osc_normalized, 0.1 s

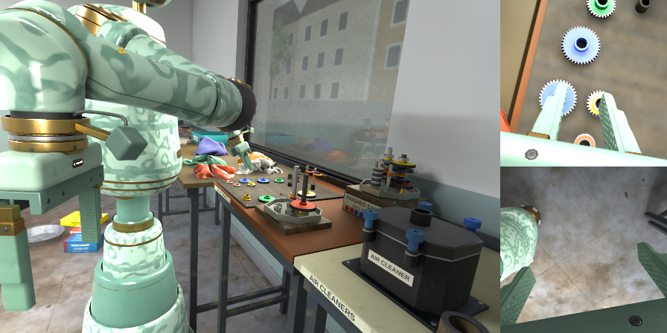R 140 -580 166, 0 0 -100, 0 -100 0, 110. L 382 315 82, 46 19 -87, 37 -93 0, 35. Base. Camera 322 -858 338, 5 98 -21, 100 -4 6

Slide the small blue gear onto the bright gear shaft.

[0.000, 0.000, 0.000, 0.000, 0.000, 0.000, -1.00, -0.019, 0.042, -0.061, 0.000, 0.000, 0.000, 0.37, 0.000, 0.000, 0.000]
